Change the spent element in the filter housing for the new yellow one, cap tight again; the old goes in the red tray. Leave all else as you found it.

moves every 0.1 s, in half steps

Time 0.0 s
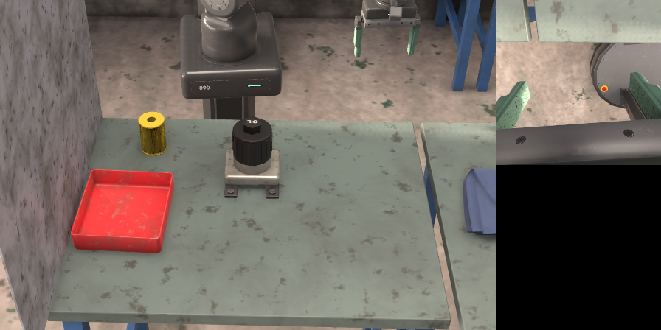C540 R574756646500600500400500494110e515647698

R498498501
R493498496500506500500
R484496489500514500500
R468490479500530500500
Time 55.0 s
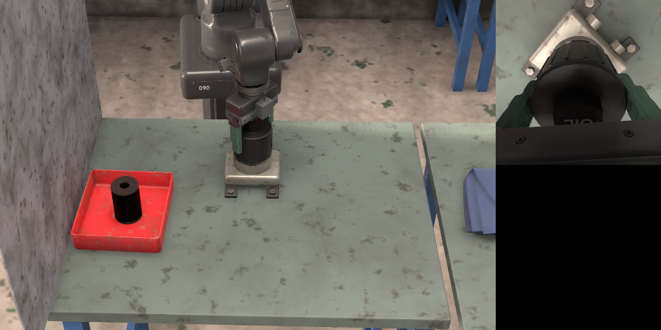C540 R499779598500600500576500565084e499655664

R499504502500572500500
hold
hold
R499504502500502500500
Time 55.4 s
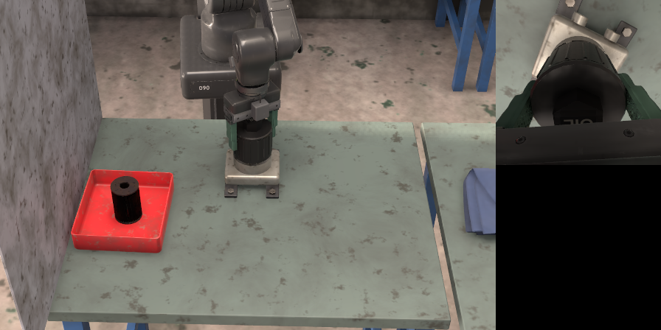C540 R499779598500600500588500548084e499655664

hold
hold
R499504502500500500513
hold
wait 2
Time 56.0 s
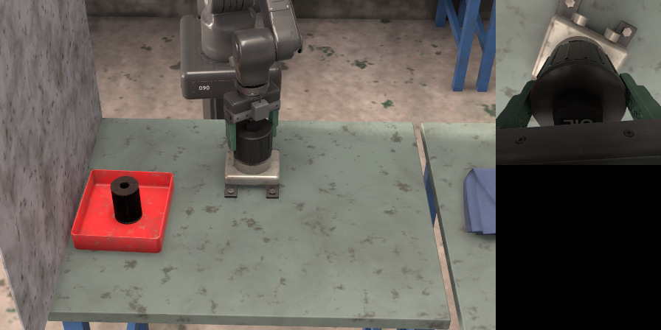C540 R499779598500600500588500547096e499655664

R499502502
hold
R499498502500492500500
R499498502500450500500
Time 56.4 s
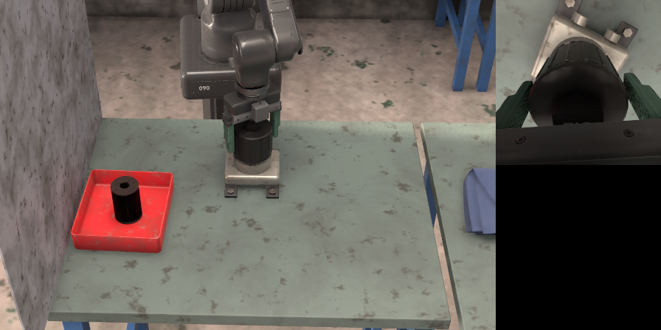C540 R499780598500600500587500549097e499655663

R499498502500406500500
R499498502500386500500
R499498502500380500500
R499498502500380500500
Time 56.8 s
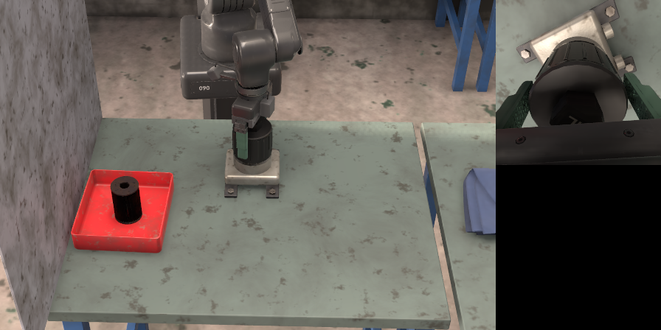C540 R499780598500600500527500596097e499655663

R499498502500380500500
R499498502500380500500
R499498502500380500500
R499498502500380500500
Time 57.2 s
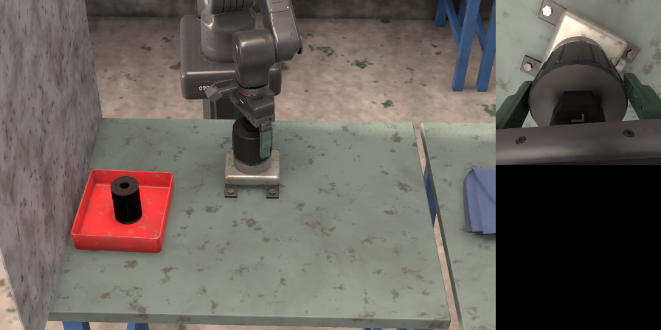C540 R499779598500600500442500581097e499655663

R499498502500380500500
R499498502500380500500
R499498502500380500500
R499498502500380500500
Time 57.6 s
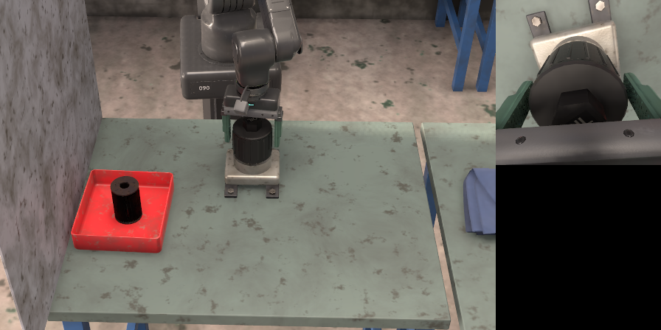C540 R500779598500600500400500505097e499655663

R499498502500382500500
R499498502500382500500
R499498502500380500500
R499498502498380499500
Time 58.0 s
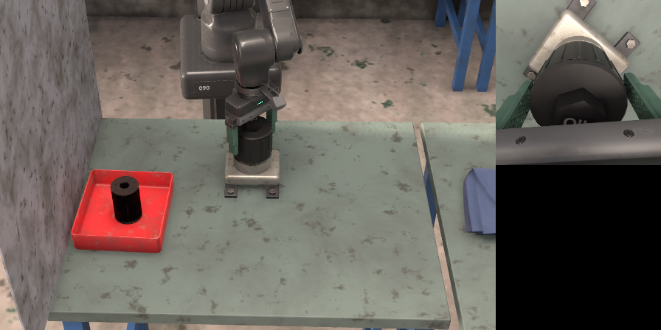C540 R500779598500600500433500426097e499655663

R499498502498380499500
R499498502500380500500
R499498502499380502500
R499500502498380499500
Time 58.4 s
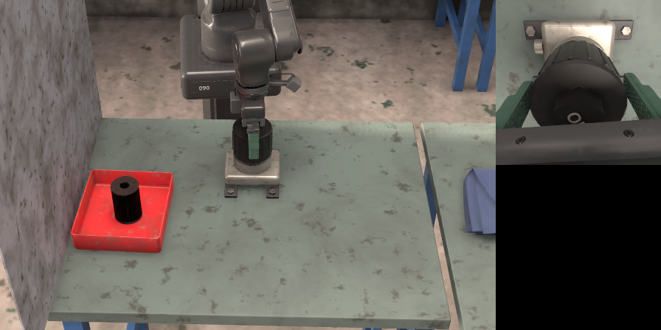C540 R500779598500600500516500401097e499655664

R499498502500388500476
R498498501500430500500
R499498502500474500500
hold
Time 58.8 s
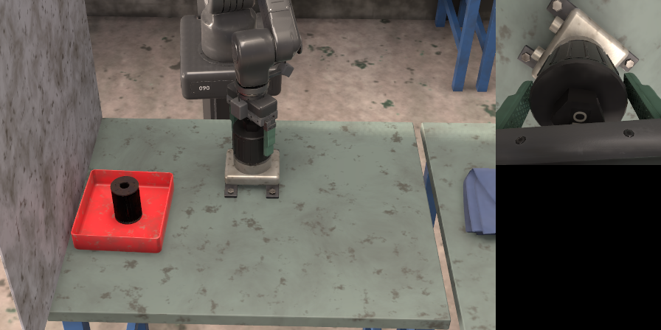C540 R499779598500600500564500424097e499655663

hold
hold
R499500502500508500500
R499500502500550500500
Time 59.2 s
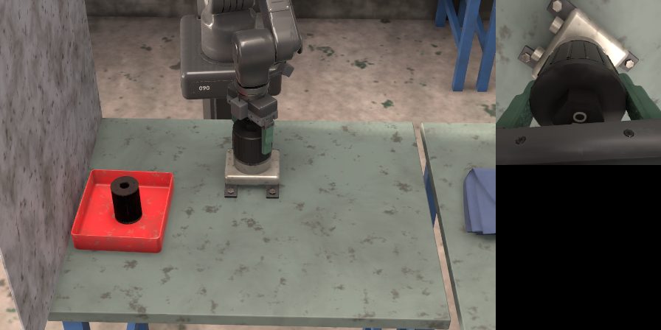C540 R499779598500600500563500422083e499655663

R499500502500596500500
R499500502500616500500
R499500502500618500500
R499500502500620500500
